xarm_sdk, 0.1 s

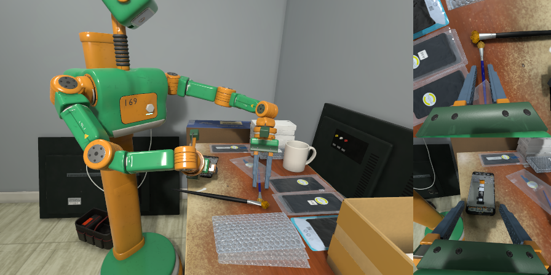R 319 101 28, -42 71 -57, 87 49 -2, 80. L 503 165 22, 20 -36 -91, -87 -50 0, 24. Camera 743 -364 375, -62 71 -35, 75 66 2
right.set_servo_cartesian([319.1, 100.7, 27.7, -178.3, -55.6, 118.3])
right.set_gripper_position(850)
left.set_servo_cartesian([503.4, 164.7, 21.7, -180.0, -24.2, -60.1])
left.set_gripper_position(255)

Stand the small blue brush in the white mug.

right.set_servo_cartesian([315.7, 105.7, 12.7, -178.5, -55.1, 118.4])
left.set_servo_cartesian([502.9, 164.2, 13.0, -179.9, -24.2, -60.1])
